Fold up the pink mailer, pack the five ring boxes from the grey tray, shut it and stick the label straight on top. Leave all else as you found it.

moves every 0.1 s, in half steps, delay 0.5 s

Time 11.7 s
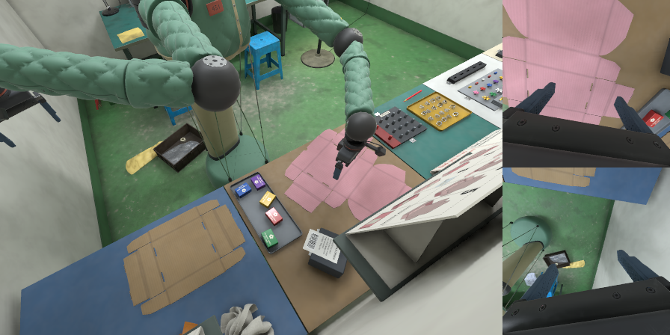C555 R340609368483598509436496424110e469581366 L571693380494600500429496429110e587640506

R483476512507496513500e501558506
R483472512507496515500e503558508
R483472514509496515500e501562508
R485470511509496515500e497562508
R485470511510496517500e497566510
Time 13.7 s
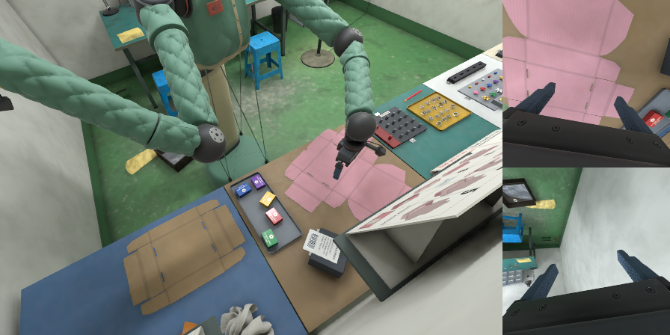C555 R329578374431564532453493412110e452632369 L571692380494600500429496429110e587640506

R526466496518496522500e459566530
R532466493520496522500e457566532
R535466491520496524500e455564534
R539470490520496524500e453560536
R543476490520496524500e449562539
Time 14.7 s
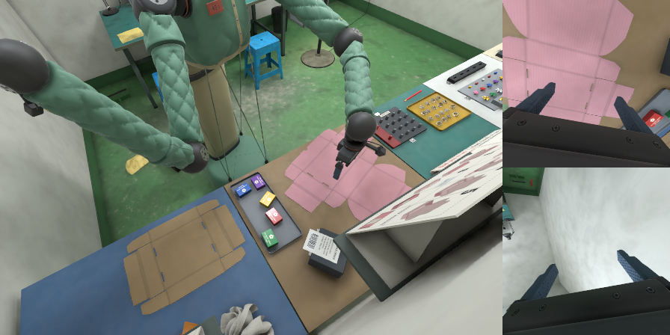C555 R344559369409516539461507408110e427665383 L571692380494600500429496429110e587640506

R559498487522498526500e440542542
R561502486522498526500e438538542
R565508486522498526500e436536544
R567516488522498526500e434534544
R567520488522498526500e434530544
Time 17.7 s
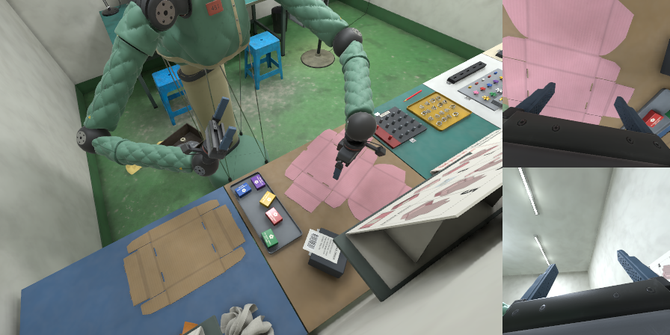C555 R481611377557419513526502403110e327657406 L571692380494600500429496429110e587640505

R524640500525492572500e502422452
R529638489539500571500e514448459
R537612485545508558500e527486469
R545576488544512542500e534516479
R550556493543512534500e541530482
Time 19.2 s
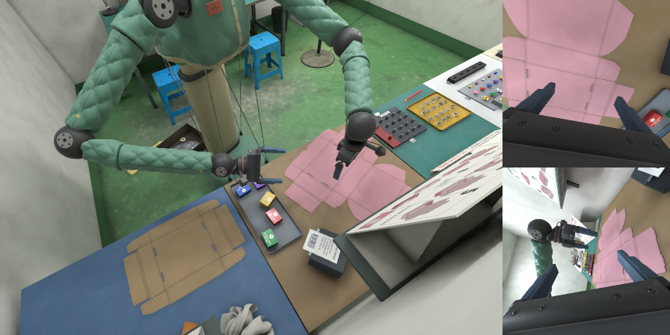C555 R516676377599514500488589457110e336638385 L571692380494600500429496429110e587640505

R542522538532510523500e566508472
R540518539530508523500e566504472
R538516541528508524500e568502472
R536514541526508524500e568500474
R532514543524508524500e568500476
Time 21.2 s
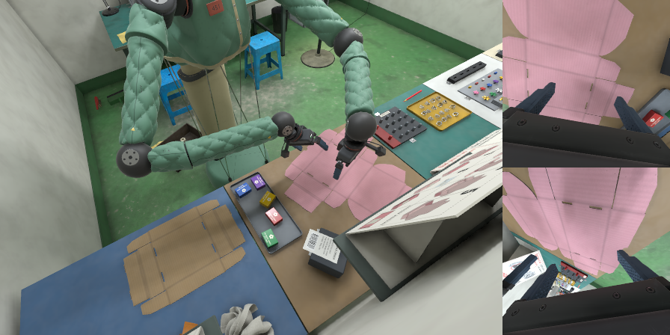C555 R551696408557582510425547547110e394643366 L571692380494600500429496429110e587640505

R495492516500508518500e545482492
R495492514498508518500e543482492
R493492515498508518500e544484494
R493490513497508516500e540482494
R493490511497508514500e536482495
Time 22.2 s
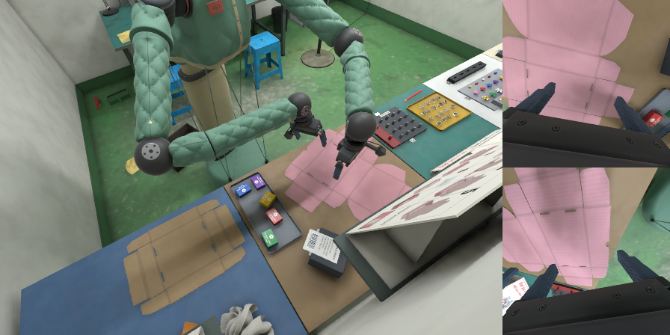C555 R549695415529596504423521560110e414633361 L571692380494600500429496429110e587640505

R492490505497506510500e526486498
R494490505497506510500e524488498
R494492505495504509500e524490500
R494492505495504507500e522492500
R496490502497504506500e518492500
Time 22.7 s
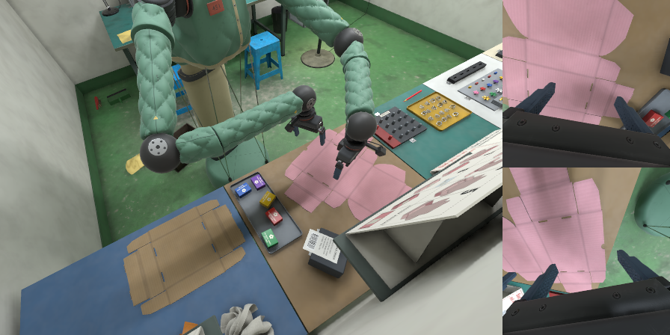C555 R547694416520598499424516563110e420629360 L571692380494600500429496429110e587640505

R494492503497504506500e516494501
R496492504e516494501
R496494504496502504500e514498501
R498494502498502504500e514496501
R498494502
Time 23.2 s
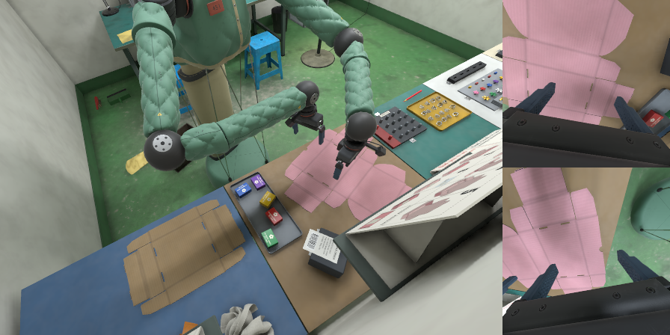C555 R546693416512599495426512566110e424625359 L571692380494600500429496429110e587640505

R498496502498502502500
R498496504
hold
hold
hold
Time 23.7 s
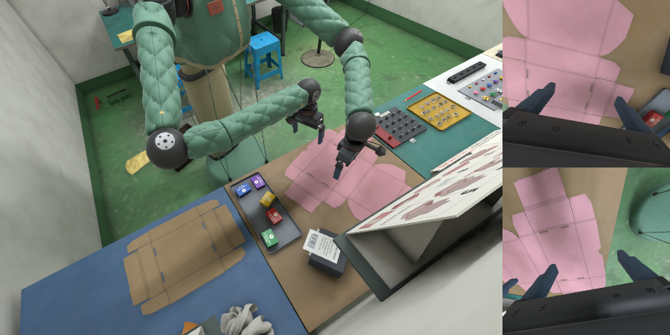C555 R545692416508599493427511567110e427623359 L571692380494600500429496429110e587640505

hold
hold
R498494504
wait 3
R503524506500498500470 L501502510504482502460
R507550507 L502506518510462503460
R507560507 L500510526516448503460
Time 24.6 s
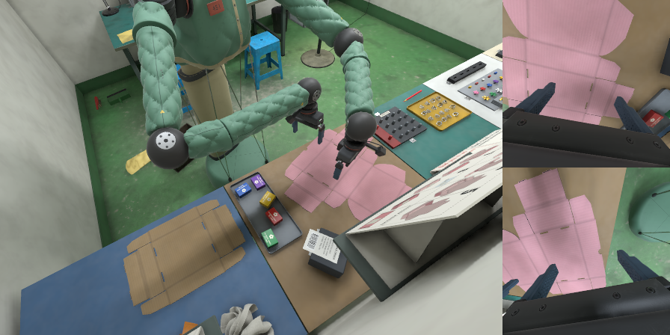C555 R545692416507599492427511568110e427623359 L571692380494600500429496429110e587640505

R508550503e511524511 L501512528518442502460
R502530504e509512507 L501514528518438504460
R500510504 L501512528518436504460
L501512530518436504460
L499512530518438504472e481520492
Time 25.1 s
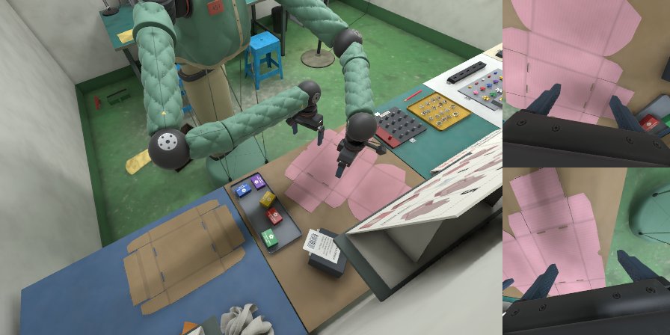C555 R545698417507599492427510567091e428628361 L571693382493600504443499418071e585642505

L501512528518438504500e485514493
L500510524518440504500e497496494
L498510522516448503500e501494494
L502504518512458503500e497500494
L499502512506476501500
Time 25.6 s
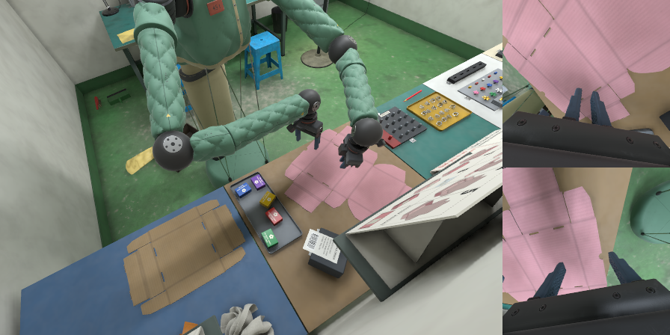C555 R546704417507599492427511567080e429629361 L571697389484598514495514401000e582648506

hold
hold
L500498502500500500500
R500502502 L500502502
R502530502 L498522504
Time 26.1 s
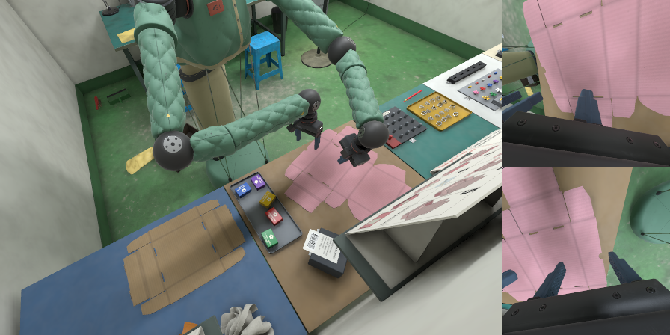C555 R546704417507599492427511567080e429629361 L571701394473595518538527412000e583650508

R502560502 L499548506
R500584502e506538518 L499570506
R500590500e508538519 L498580504
R500576500e508534517 L495576507
R502556500e507528513 L495566507
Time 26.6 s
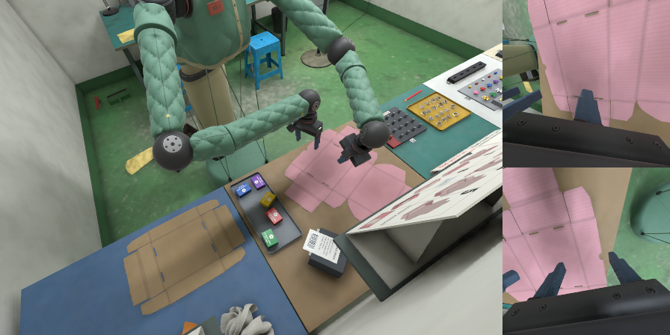C555 R546704417507599492427511567080e429629361 L571701394473595518539528412000e582650508

R502524502e507514507 L495550509
R500508502e507508505 L493540511
R504500500e506504503 L495522509
R508500497e508504503 L495522511
R509500493e510502501 L493522511
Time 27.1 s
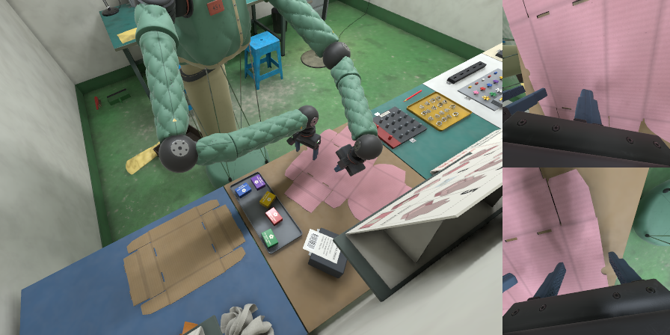C555 R547725417507599492427510567080e429638366 L570720394473595518539528412000e577656508

R511500491
hold
hold
R504498498498500496500
hold
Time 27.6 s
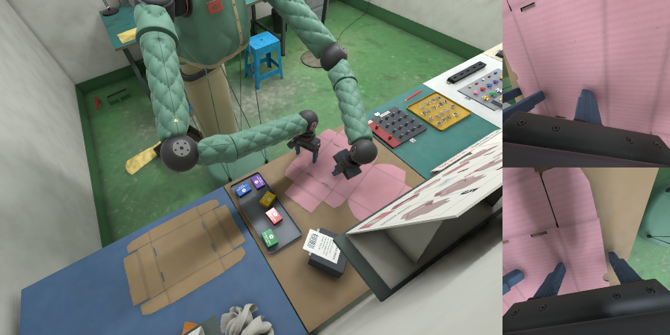C555 R547727416507599493426510567080e430639366 L570724395474595517539526412000e576657508

hold
R506494495
R508488495
R508480495496500496500
R508474495495500494500
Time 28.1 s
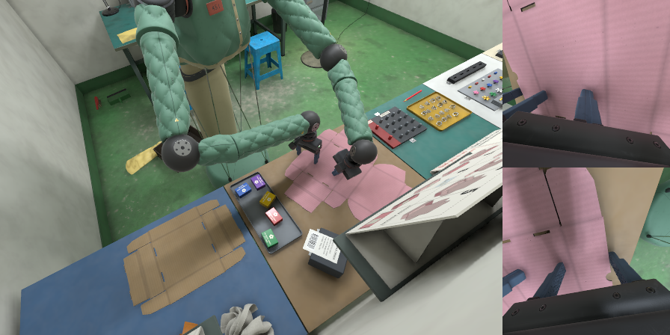C555 R548728416507600493426510567081e430639366 L570724395474595517539527412000e576657508

R507472493493500495500
R509472493493500495500
R507480493
R504490500
hold
hold
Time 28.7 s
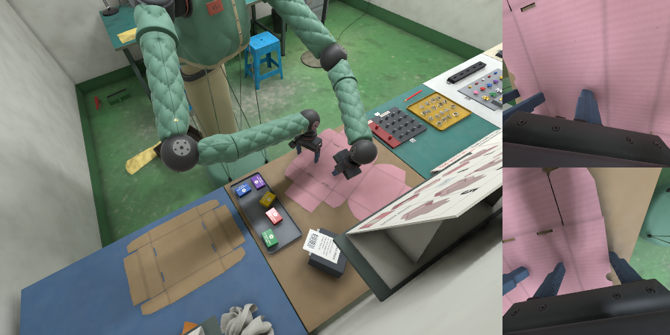C555 R548725415508599492426511567081e430638365 L570724395474595517539527412000e576657508

R491504509502502502508
R485514515507502505500e504504504
R489528513507500507500
R498532504
R502524500502500502500
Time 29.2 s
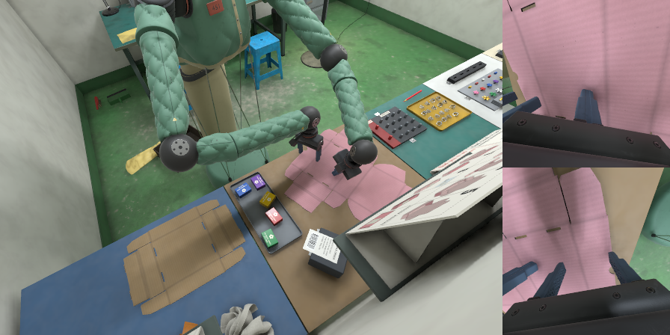C555 R550722414510599490426514566080e430637365 L570724395474595518539527412000e576657508

R506506495
R508500495
R509500493
R508500495
R508500495
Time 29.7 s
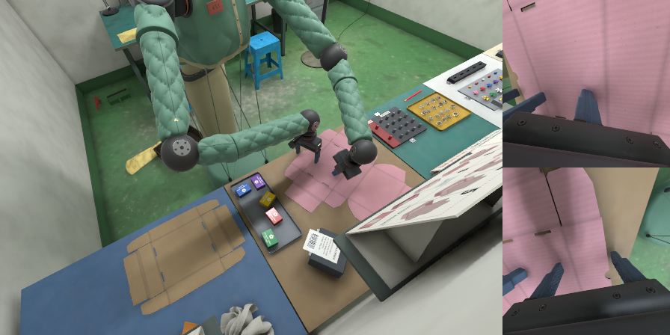C555 R548727416506600493426509567088e430638366 L570724395474595517539527412000e576657508

hold
hold
L491524511
R508498495 L491526511
R508496495
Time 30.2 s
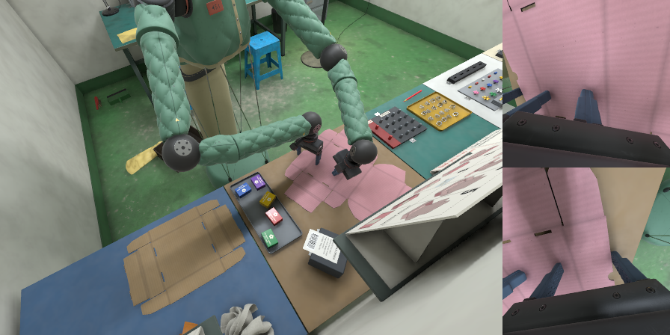C555 R549728415505600495426507567089e431639366 L570724395474595517539527412000e576657508

R508490495
R509482493496500496500
R509474493493500495500
R509470493493502493500
R509470491493502491500
R509478493
Re506492497
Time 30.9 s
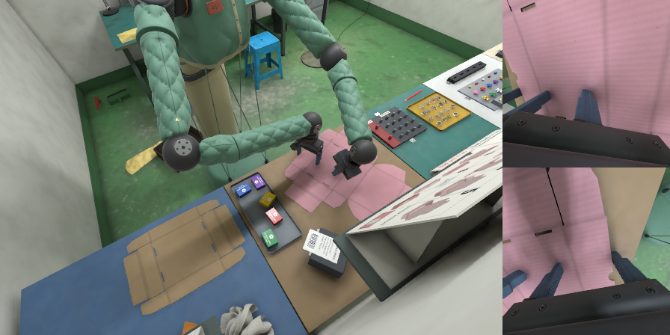C555 R549727415505600495426507567090e431639366 L570724395475595517539527412000e576657507

hold
hold
R487504513500500500496
R476510524500500502492
R478522522
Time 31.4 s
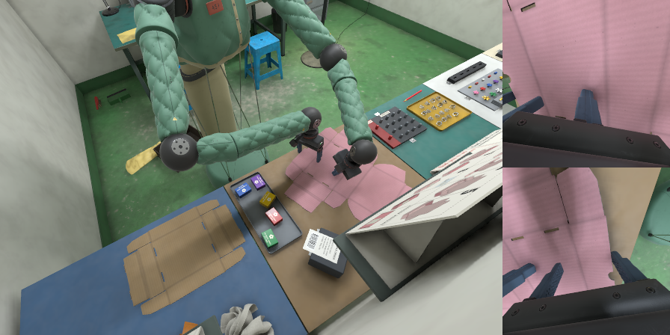C555 R549722414508599492427511567089e430637365 L570724395475595517539527412000e576657507

R491530511500500500494
R500522500
R506508495
R508500495498500498500
R508500497
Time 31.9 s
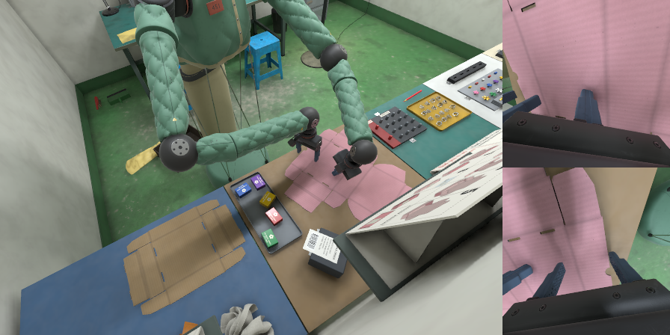C555 R547724416508599492427512567080e429638365 L570724395474595518539527412000e576657507

R506500497498500496500e508496499
R506500497498500496503e508496499
R506500497498500498497e506500501
R506500497498500498500
hold
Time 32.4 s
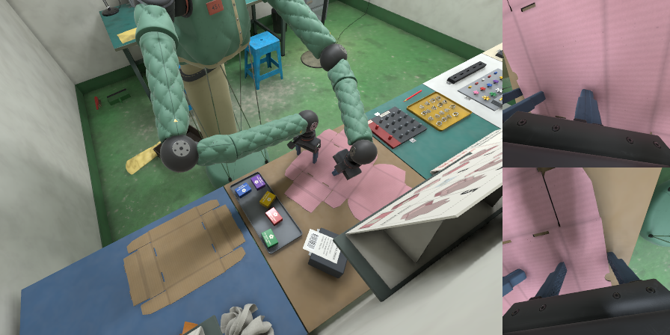C555 R547727416508599492427511567076e429640366 L570724395475595518539527412000e576657507

hold
hold
R506500497498500496533
hold
hold
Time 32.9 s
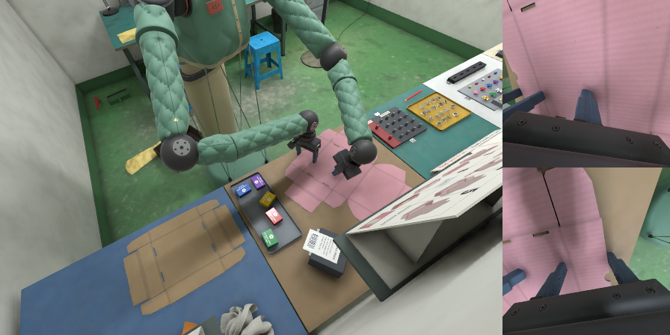C555 R547727416508599492426511567075e430639366 L570724395475595517539527412000e576657507

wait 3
R498506502502502502500
R504508498507502507500
R509508493507500509500
R513506491
R513502491
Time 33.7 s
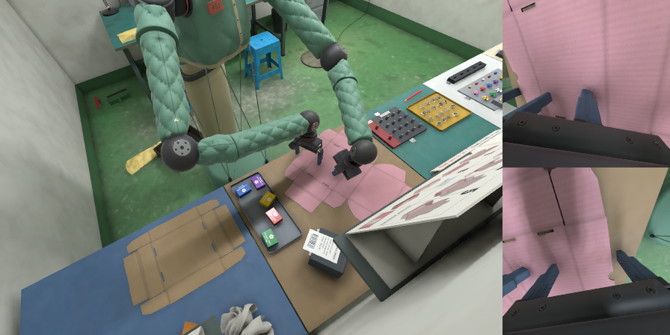C555 R549727415509599491426512567107e430638366 L570724395474595518539527412000e576657507

R511502491
R509502493
hold
R508500495498502496500
hold
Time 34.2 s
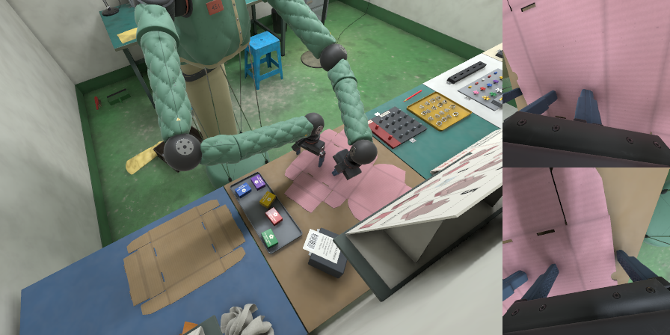C555 R550728414503600496426505567109e433639367 L570724395475595518539527412000e576657507

R508500495
hold
R507500493
R507496493
R507490493495500494500
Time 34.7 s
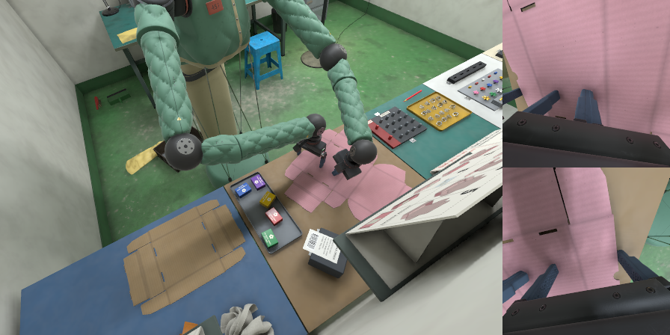C555 R551728413502600497426504567109e433639367 L570724395475595517539527412000e576657507

R507482493493500493500
R507474493491500489500e497488492
R509468491489500487500e497486492
R509464491487500487500e495486492
R511464489487500487500e495488494
R513466489487500485500e495490494
R511474489489500487500e498492496
R509484491
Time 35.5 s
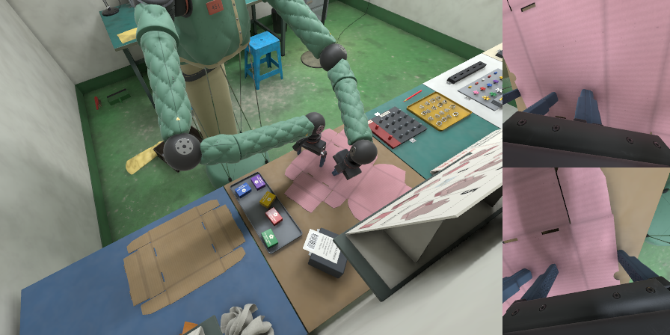C555 R551726413505600495426507567110e432638366 L570724395474595518539527412000e576657507

hold
R507498493
hold
R495508507500500500470
R474522526505500508500
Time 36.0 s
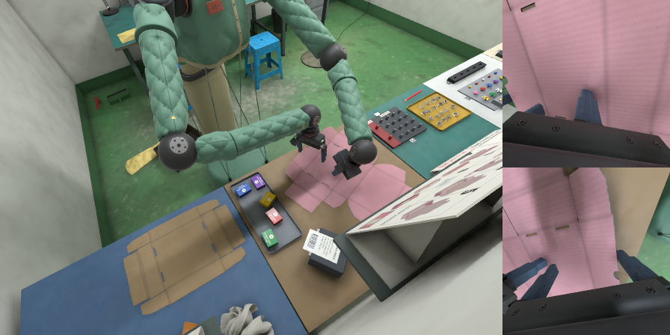C555 R552718412515598487428520566109e430634364 L570724395475595517539527412000e576657507

R465538535507500509466
R474544528505500506500e501522510
R493534511500500500488
R504518500498500498500
R508494495496500496494
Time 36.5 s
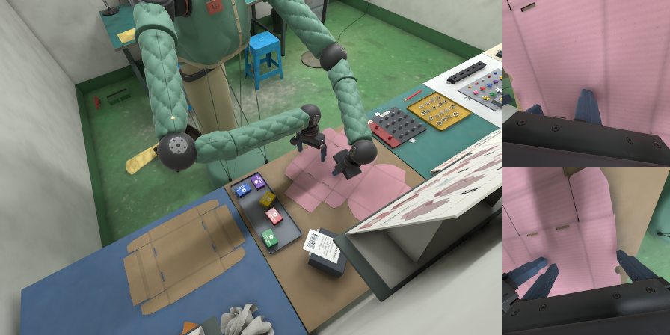C555 R550720413512599489427516567104e430636364 L570724395474595518539527412000e576657507

R508478495493500493500e496504500
R509464493491500491493e486516505
R509458493491500489500e479528510
R515460487489500487495e479532514
R519462484487502485500e479536516
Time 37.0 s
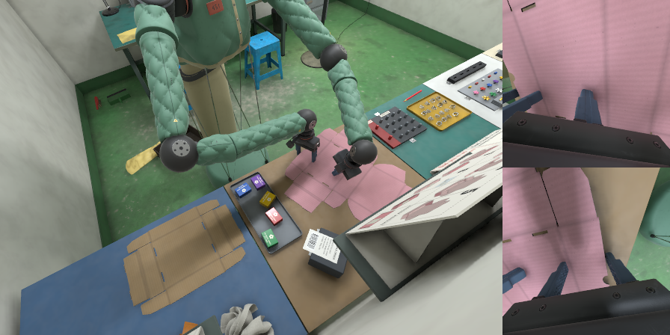C555 R547727417510599490427514567066e429639366 L570724395474595518539527412000e576657507

R524462480484502483494e482536518
R526466478484500481500e482540520
R528472477482500482492e484542522
R528480477484500481500e486544525 L493526511
R528488475484500483492e487546529
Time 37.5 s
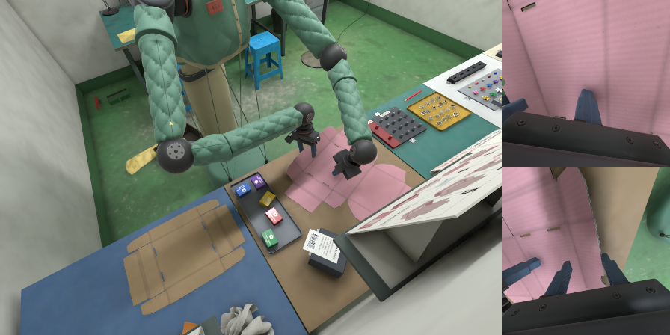C555 R549717415519597482428526565055e424645368 L570724395475595517539527412000e576657507

R528496473487500485500e489546531 L495526509
R528502473489500487493e493548533
R528510475489500487500e493552537
R526516478489500489496e496552541
R526522480491500491500e496552543
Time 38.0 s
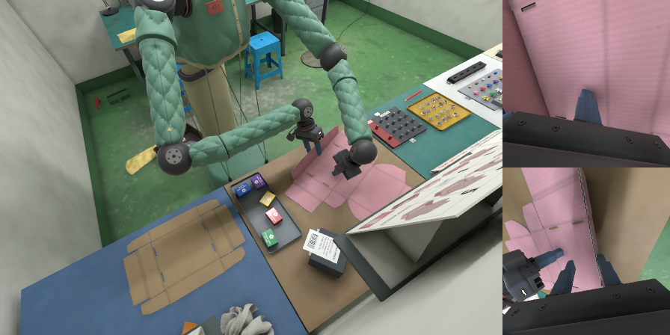C555 R556711409532590471433544561035e419655374 L570724395474595518539527412000e576657507

R524520480493500493500e501540534
R522518482
R519516484
R519516484
R520520482
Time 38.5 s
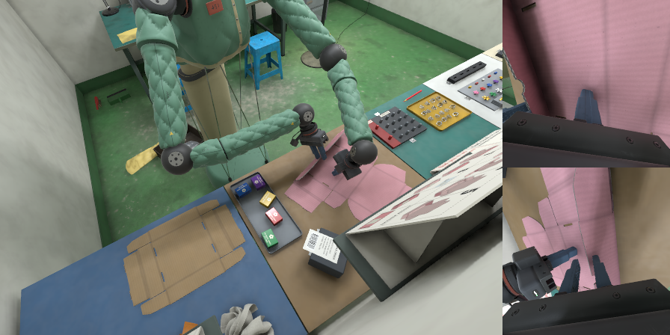C555 R562712403540584463438554557024e417665381 L570724395474595518539527412000e576657507

R520522482
R520524482
R519526484
R519524484
hold
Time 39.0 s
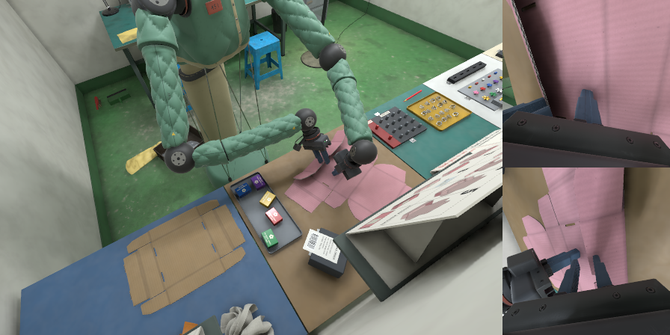C555 R565716400541583463438555556026e417670385 L570724395474595518539527412000e575657507

hold
hold
hold
hold
R502490500
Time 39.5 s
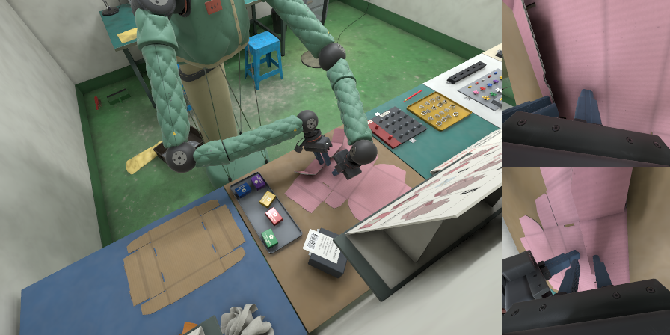C555 R565717400540584463438554556026e418671386 L570724395474595517539527412000e575657506

R495476507498500496505e495494494
R482470518504500504503e499488490
R470466529513500515511e505486489
R467470533520500522500e513488491
R469472531522500526516e521488492
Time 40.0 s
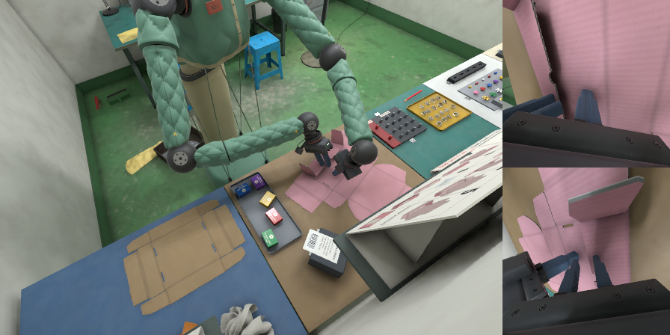C555 R566719399540584463438554556025e418671386 L570724395474595518539527412000e575657506

R469478531522500526500e520490494 L495522509
R468478529520500524512e518492496 L497514510
R465466515516500525500e515484489 L505490514
R460454498512498525500 L518464522
R442464475505496528500 L542444544
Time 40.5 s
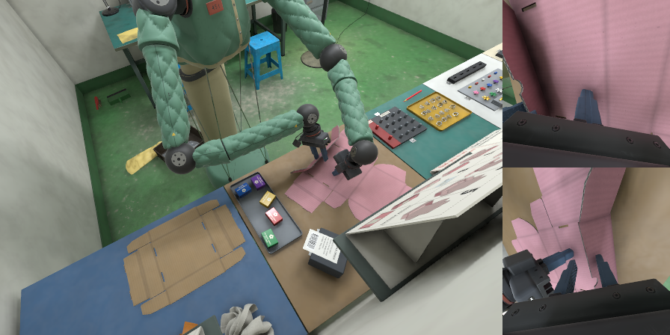C555 R560713404531591472433542561044e418669384 L570724395474595518539527412000e576657507

R424488463497496528500 L556438565500500500540
R415500453491496529500e471468472 L558442585500498496540e552484568
R415502451491494529500e471466472 L549448592499496492540e553486578
R432502456492494525500e478472480 L525464598498492482540e544496588
R447504465496496520500e485482487 L506474606497488472535e537504597
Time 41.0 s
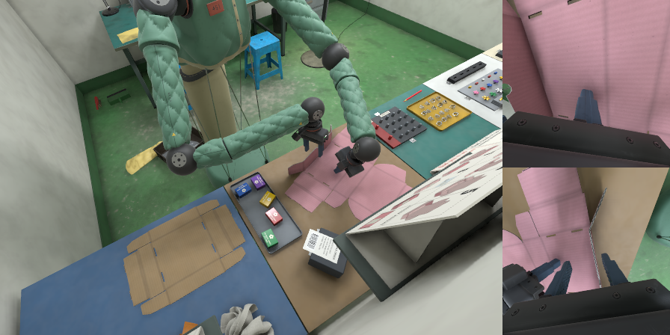C555 R551707407510598486426517565056e420665381 L573721397473595518539528412000e578657510

R472500480 L488482610497484468500e529506600
R489498495498500504500 L484486608497484466500
L480488608499484464500
L478488606499484466500
L482488590497488472500
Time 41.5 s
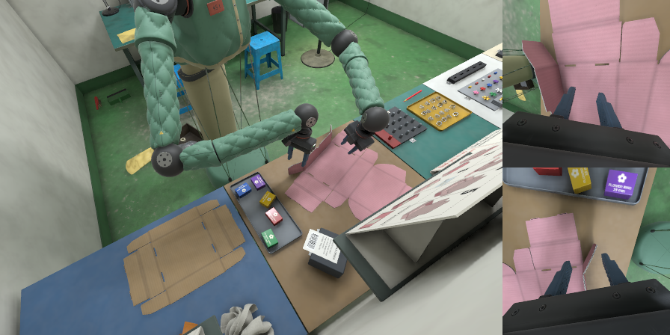C555 R530708394486597479420502561056e411656374 L583708423485598515547520414056e594655538

L486492572498490476500e510496545
L492496541
hold
L498498500502500500500
hold
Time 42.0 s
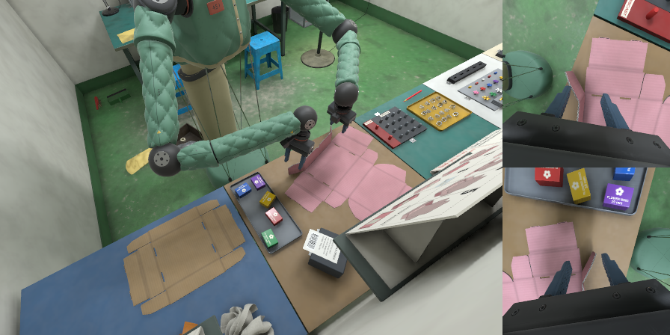C555 R528708393485596479420501561056e410656373 L579704447511599512561503421056e598656558

R498502504500500500464 L498502502500500500464
R497522510 L495522507
R498544518 L491546509500498500500
R498554518 L489556509
R497550514 L493550507
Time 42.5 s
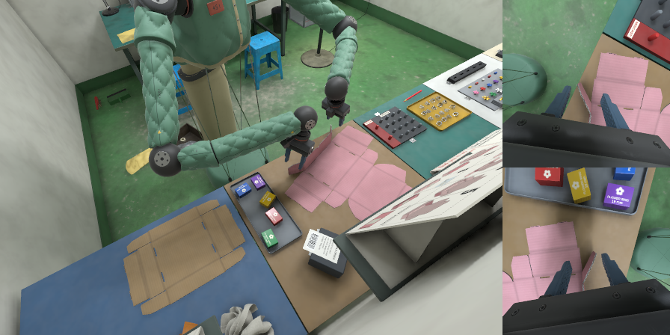C555 R528708393485596479420501561056e411656373 L577704454519597512564497423056e600655566

R499530506 L496528504
R500512502500500500480 L500510500500500500480
R503500492e512494497 L510500497
R505502484 L520498494
R510500473 L527498491
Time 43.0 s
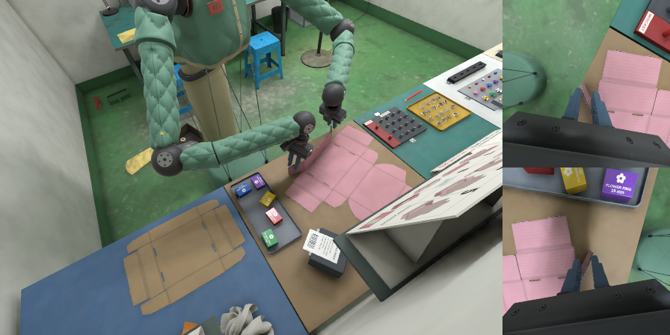C555 R528717396484596479420501561020e410659376 L576713455519597512564497423020e598658567

R511500469 L529498491e507488491
R511500467 L532498493
R509500471498498500500 L530498493498502498500
R508500473498482500500 L528500495498518500500
R508500475498464500500 L526498494500536500500
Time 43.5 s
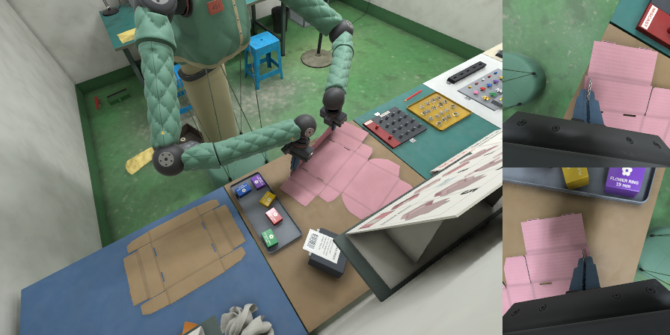C555 R530720394485597479420500560002e412660376 L578716453518597513564498423002e597659565

R512500475500450500500 L525498490500550500500
R516502476500442500500e506468477 L525498486498560500500e524466496
R520502480498436500500e508466477 L522500482498564500500e524464498
R523500484498430500500e508466479 L522498478498570498500e522464496
R523502488500430502500e507472483 L516498476498570498500e518470496
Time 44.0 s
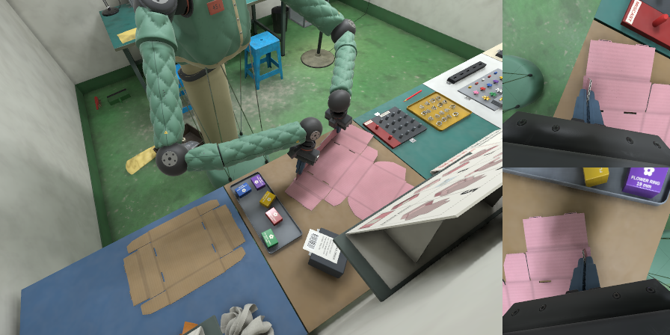C555 R536720390487597477414501550002e415658375 L583716449520598510555498416002e599656563

R525502492500428502500e509472483 L510496475498570498500e518470496
R524502498500428502500e509474485 L506498473498570498500e516472495
R524502502500428502500e509474487 L501496472496572498500e514472495
R523502510500428502500e511476489 L496496474496572498500e514474497
R521502514500430502500e513478489 L490496475496570498500e512476495
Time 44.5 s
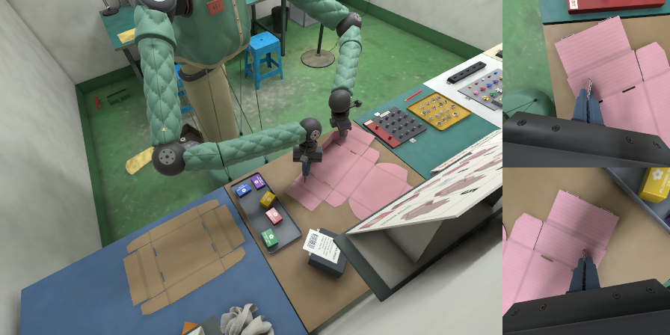C555 R543719390502596473400502497002e416650370 L586716442522598499502498400002e604648561

R520502518500430504500 L484496475496570498500e512478495
R518502522500430504500 L480494476494570499500e509480493
R516502527500430504500 L474492478494570499500e509480493
R513502529500432504500 L472492480494568499500e507482491
R509504533500432504500 L468492483494566501500e507482491
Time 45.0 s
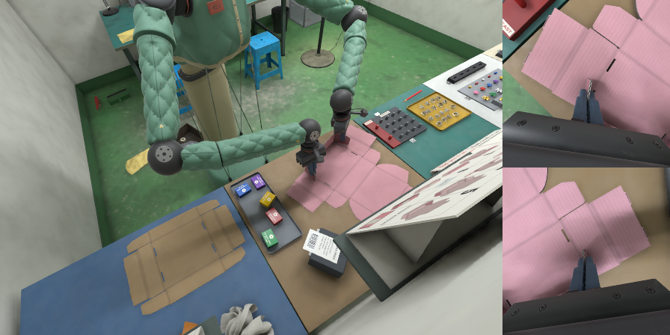C555 R548719394518596479420502440002e416643366 L586716434516598487444498417002e607641560

R507504537498430504500 L467490485494566501500e507480489
R503504538498432504500 L465490487494566501500
R501504538498434504500 L463490489494566501500
R499504538499438506500 L461490491494562503500
R497504536499446506500 L465488493496554502500
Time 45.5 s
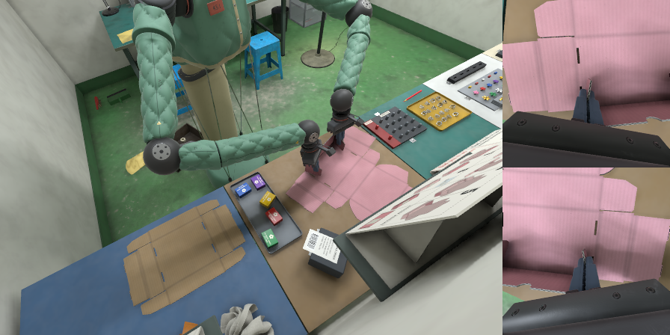C555 R550719399527596491464501407002e417638364 L581717430506598481408498460002e610636559

R499504532498456504500 L469486495496544502500
R500504526498464502500 L468488497496538502500e501492484
R502504522498476502500 L471490495494528503500e501494486
hold
hold
